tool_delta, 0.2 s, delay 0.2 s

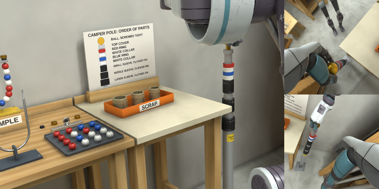R 626 201 1492, 0 100 0, -18 0 98, 119, tips 21 -14 152, 30 130 154, 6 130 155. L 396 261 1707, -14 86 49, -26 -51 82, 42, tips 21 -26 153, 30 -89 154, 5 -88 154. Camera 1367, -2 29 96, 100 7 0

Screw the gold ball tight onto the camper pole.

R500500500500500500500t500500500i500500500 L501501503502457574485t501480496i500512498m500506499
